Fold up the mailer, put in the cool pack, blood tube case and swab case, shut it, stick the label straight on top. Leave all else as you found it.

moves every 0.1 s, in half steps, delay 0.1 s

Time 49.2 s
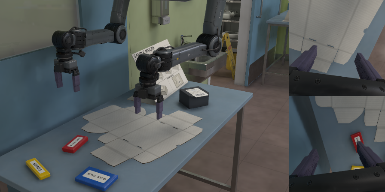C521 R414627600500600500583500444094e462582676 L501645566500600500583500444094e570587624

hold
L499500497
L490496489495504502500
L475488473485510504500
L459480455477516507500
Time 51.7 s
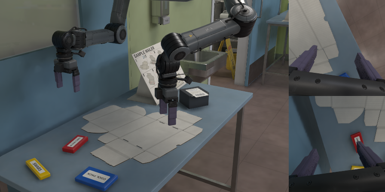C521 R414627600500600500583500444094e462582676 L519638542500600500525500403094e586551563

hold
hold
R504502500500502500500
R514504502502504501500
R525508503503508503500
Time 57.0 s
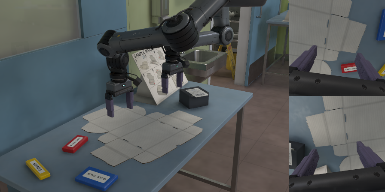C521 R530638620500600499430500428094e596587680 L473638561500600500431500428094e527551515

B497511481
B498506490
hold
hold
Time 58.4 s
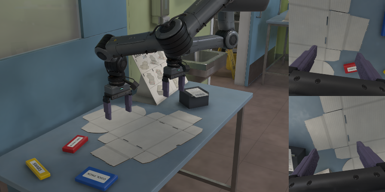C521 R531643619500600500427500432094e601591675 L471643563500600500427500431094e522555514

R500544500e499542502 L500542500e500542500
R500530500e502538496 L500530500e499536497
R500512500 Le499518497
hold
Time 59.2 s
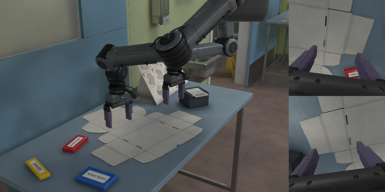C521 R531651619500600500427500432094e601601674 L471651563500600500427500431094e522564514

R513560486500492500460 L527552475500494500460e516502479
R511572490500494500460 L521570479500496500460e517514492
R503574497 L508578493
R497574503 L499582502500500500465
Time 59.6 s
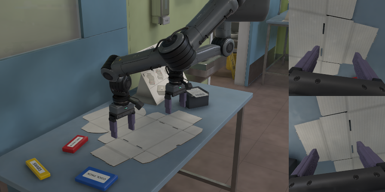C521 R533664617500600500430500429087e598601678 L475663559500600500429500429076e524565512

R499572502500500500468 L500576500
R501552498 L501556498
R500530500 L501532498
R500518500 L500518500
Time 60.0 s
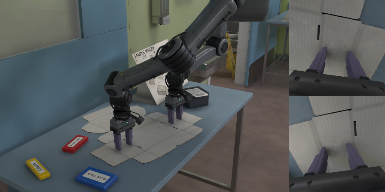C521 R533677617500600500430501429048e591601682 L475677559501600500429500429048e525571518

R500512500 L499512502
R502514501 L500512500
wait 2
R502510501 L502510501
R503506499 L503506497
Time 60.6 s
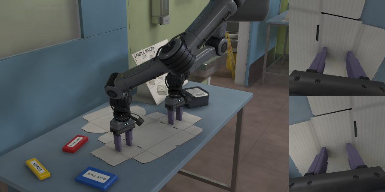C521 R533678617500600500430500429047e591601682 L475678559500600500429500429048e525571519

R508506493500498500500 L512506488502496501500
R515506487500496500500 L524506476500494500500
R523506478500492500500 L539506463498492499500
R527506475500490500500 L547506456498492499500
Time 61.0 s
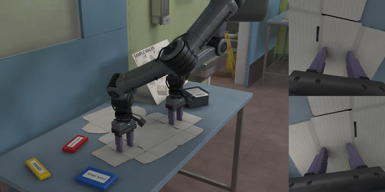C521 R534678616500600500431500428048e591601682 L477678556500600500431500427048e527571516

R527506475500490500500 L548506454500492500500
R527506475499492497500 L546506457500492500500
R526506477498494499500 L543506460498492499500
R522506481500494500500 L534506469498494499500
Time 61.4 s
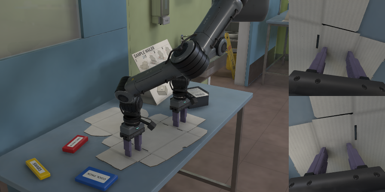C521 R538678611500600500436500423048e590601681 L486678548499600500436500423048e534570506

L523506480
R509506495
L506506496
hold
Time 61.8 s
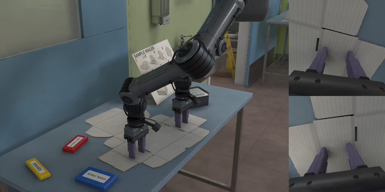C521 R540678609500600500437500422048e590601681 L489678545500600500438500422048e537569502

R504504500 L505502498
R504488500 L505486498
R504464500 L503466497
R501430498 L497440501
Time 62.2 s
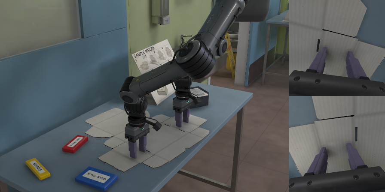C521 R541676609500600500438500422048e590601681 L490676545500600500438500422048e537569502

R494408499 L495424502
R468416503497500503500 L491424505501500498500
R438436506493502506500 L483432512
R412464510491504509500 L461454528503502497500
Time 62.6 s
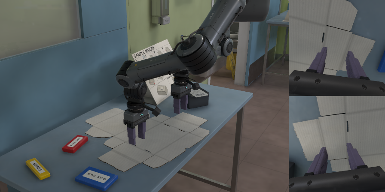C521 R536658609498600498437497422048e597601678 L489660545500600500438500422048e537564497

R398486510489506510500 L443480542504504495500
R393496512489506510500 L435494549504504495500
R396502511488506512500 L435498549503504497500
R412526510489504510500e449496501 L437498546503504497500
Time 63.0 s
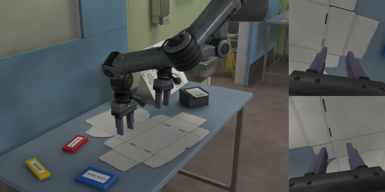C521 R514655612491599490435486426048e591601672 L476656554503600503436504423048e528564505

R434556509492502507500 L438502548503504497500
R463582505496502505500 L439512547503506497500
R489592504 L447528539503506497500
R503570503 L469550523501506498500
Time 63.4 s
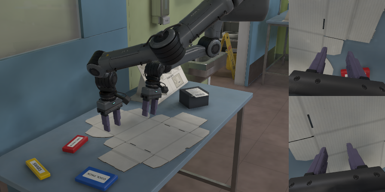C521 R502669613486598485434480428048e580600674 L463657564505600506433508426048e518563521

R504540502 L487570509500508500500
R503522499 L498580499500508500500
R503516499 L501576498499506502500
R502512501 L501546498499504502500
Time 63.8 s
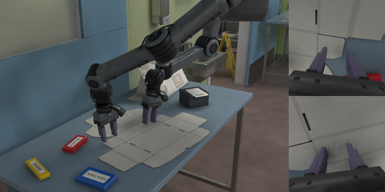C521 R502676613486598485434480428048e577600676 L460673567507600506429509430048e513566536

R502512501 L501516498
hold
hold
L503508499
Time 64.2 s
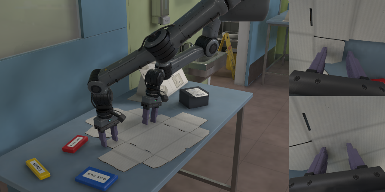C521 R502677613487598485434480428048e577600675 L460677567506600506428509431048e513567541

L504514502
L506512505
L506504507
L508504510
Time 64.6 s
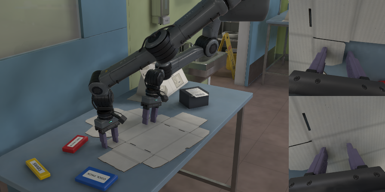C521 R502677613487598486434480427048e577600675 L460678567506600505428508431049e514568542

L512504512503502499500
L513502515
L512502512504500500500
L509500509512498508500
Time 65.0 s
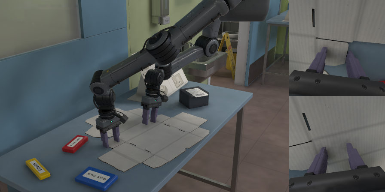C521 R502677613487598486434481427048e577600675 L461678568505600505428508431049e515569540

L509496509519494516500
L509494509519492516500
L507496510516490512500
L506498511513488510500
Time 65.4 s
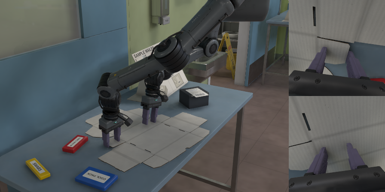C521 R502677613487598486434481427048e577600675 L462677568494599516431507428049e521571527

L506498511513488510500
L508494512512490508500
L509486513512492503500
L510478516515492496500
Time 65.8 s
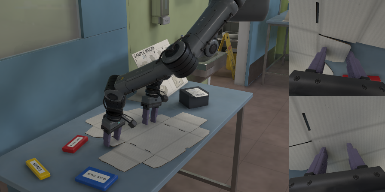C521 R502677613487598486434481427049e577600675 L461676569484596522437507423050e528573519

L514474517518496491500
L519472520509510486500
L526470525498520481500
L533470533491516482500
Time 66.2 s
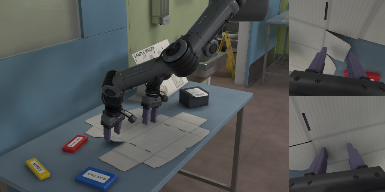C521 R502677613487598486434481427049e577600675 L463669570491596527436515424050e528572516

L537474539487508485500
L542482543489504490500e485496517
L539490544493502497500
L528498526
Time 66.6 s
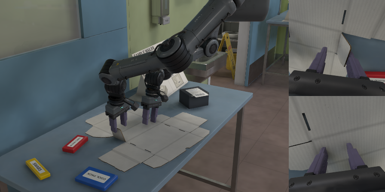C521 R502677613487598486434481427048e577600675 L471664579500598519433514427048e523570520

L511500510
hold
hold
L518502519504500495500
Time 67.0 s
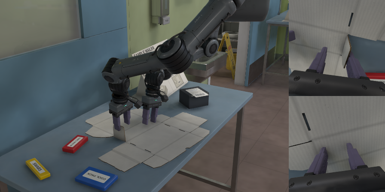C521 R502677613487598486434480427048e577600675 L473664581500598519433514427048e523571521

L535510538509500491500
L541526545512500488500
L534540536515500487500
L521542521514500489500
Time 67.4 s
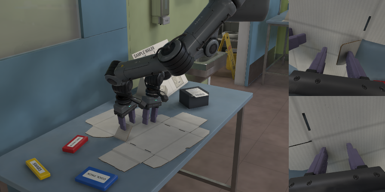C521 R502677613487598486434480427048e577600675 L479668589507596525434523428048e525573523

L511538510509500491500
L505526504
L500514500
hold
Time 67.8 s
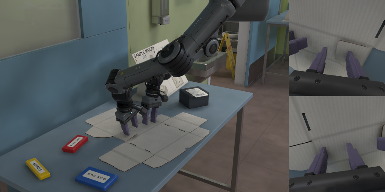C521 R502677613487598486434480427048e577600675 L482674591512595530436531430048e525576528

L500502500501500503500
L499474497500498509500
L497436497500498515500
L499410497496498514500
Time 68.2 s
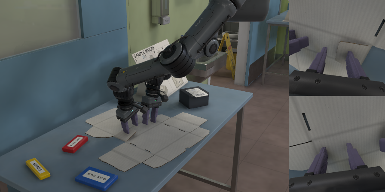C521 R502677613487598486434480428048e577600675 L481670590507595530435527429048e526576526

L503408503493498510500
L507438510495500506500
R502508501 L511478510496500505500
R502492501 L511500510497500503500
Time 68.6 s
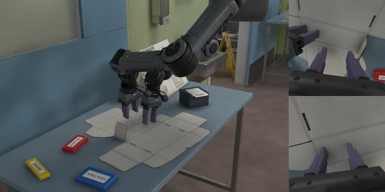C521 R502677613487598486434480427048e577600675 L482654592500596526434520428048e527572517

R506476505 L507510508497500503500
R527478528503500499500 L502538505497500503500
R552492555507500494500 L501570503496502500500
R562500566509500491500 L501584498487504490500e479510559
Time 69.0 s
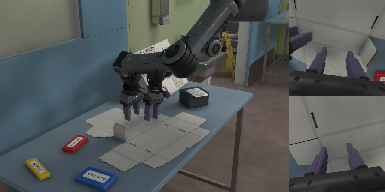C521 R506673617487598487434482427048e581601677 L483660593498597523434516427048e528574519

R557502562509500491500 L494582493479504479500e452496595
R546510552507494494500 L487558494482504483500
R543522544506488496500 L495534497493502492500
R534522527504490495500 L504522495
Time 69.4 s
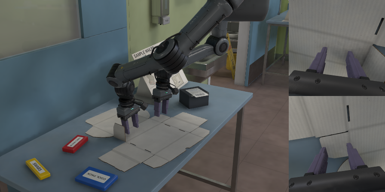C521 R518674631493599492435489424048e592601683 L482675592510599512433516427048e521574535

R514510509501494498500 L502518496
hold
L500512500
hold
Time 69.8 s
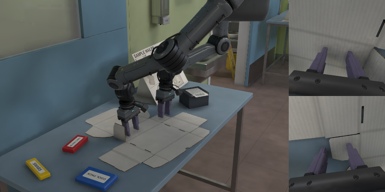C521 R521676633494600493438491422048e595600686 L483677592510599511433515427047e521575537

hold
R496508498
R495516497
R495510497
R495504496
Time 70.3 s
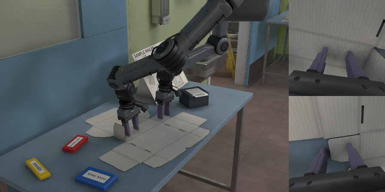C521 R520678632494600493438491422049e593600686 L483677592510599511433515427047e521575537

R491504491
R488504488
R486504487
R486502487498500504500
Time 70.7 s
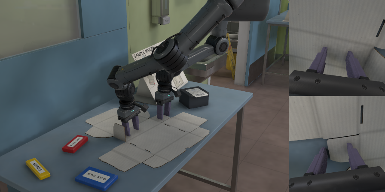C521 R520678632496600495438493422050e592601685 L483677592510599511433515427048e521575537

R489498490505502513500
R488494492511506523500
R490494493511508523500
R492496494509510518500
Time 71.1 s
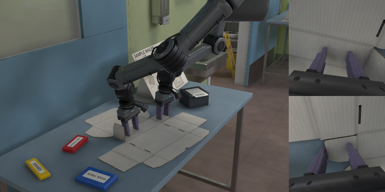C521 R519678631489599501437493423049e588600690 L482677592510599511433514427048e521575537

R494496495509512515500
R494494495509512515500
R492490494506512511500
R490482493504510511500
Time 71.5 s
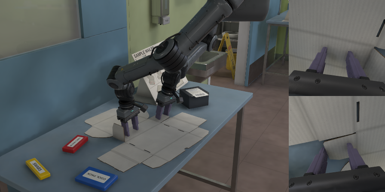C521 R518677631478597511431493428049e579598696 L482677592509599511433514427048e521575537

R489474490496508514500
R488470488488504516500
R489468482484492506500e510498520
R485464475481482493500e542512491
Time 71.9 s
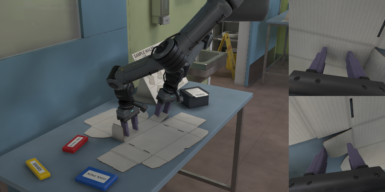C521 R517673630471595512428486432050e575596700 L482677591509599510433514427049e521575537

R478464468484486488500
R468470463488494488500
R464482459493498490500
R461492456496498494500
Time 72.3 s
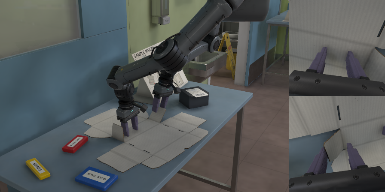C521 R512665624478598499434485427049e583599692 L481677591509599511433514427048e521575537

R457500454496500500500
R459508455490500507500
R463524461486500511500
R471538467484500515500
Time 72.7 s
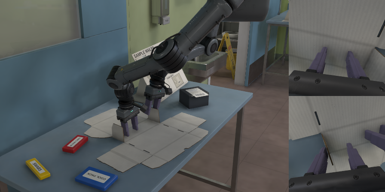C521 R503665614479598495434482427048e577600681 L481677591509599511433514427048e521575537

R483542479488500512500
R493540490492500507500
R499528497496500505500
R502514501
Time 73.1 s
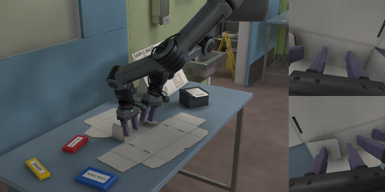C521 R498673609471595487436470429048e573599681 L481677591509599511433514427048e521575537

hold
R504502502
R505472504506502501500
R506438505513502500500
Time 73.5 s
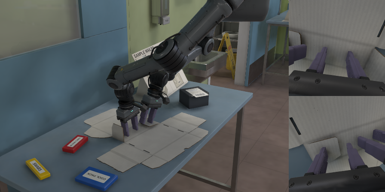C521 R498673609471595487436470429048e573599681 L481677591509599511433514427048e521575537

R502410501514502498500
R500406500511502494500
R500440500507500494500
R502480501
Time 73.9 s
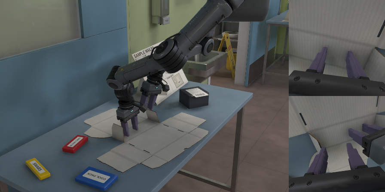C521 R498655609472596495435478428048e573599680 L481677591509599511433514427048e521575537

hold
hold
hold
hold
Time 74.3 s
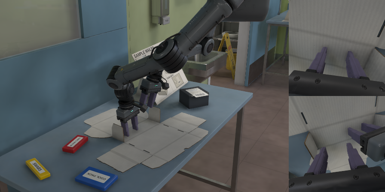C521 R498655609473596496435479427048e573599679 L481677591509599511433514427048e521575537

R504500502
hold
R504502502
hold
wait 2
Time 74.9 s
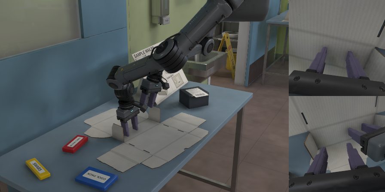C521 R498655609473596496435479427048e573599679 L481677591509599511433514427048e521575537

R531500481499500497500 L510492502
R559500459495500496500 L510468502
R569502446495498496500 L504434500
R565502446496498494500 L498412495
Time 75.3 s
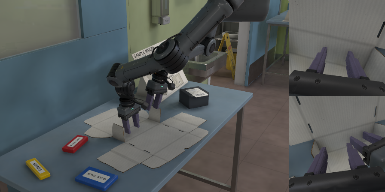C521 R507655603475597494434479428048e575600679 L483672592510599512433515427048e521575535

R562500447494498493500 L501416474500500500500e490466449
R566500449494498493500 L514438447498500499500e488452431
R566502449495498496500 L523466422497500501500e502454419
R564500448495500496500 L527488409e525470417
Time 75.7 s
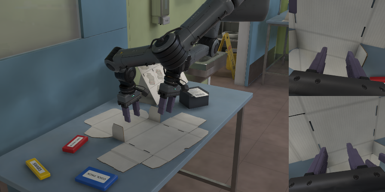C521 R521655592480597490434479427048e578600675 L484656584509599511433514427048e519567523

R566500449496498494500 L529498403498500499500
R566502449496498494500 L529502403497500501500
R563508450494498495500 L527500404
R559518454494498495500 L526500402499500502500
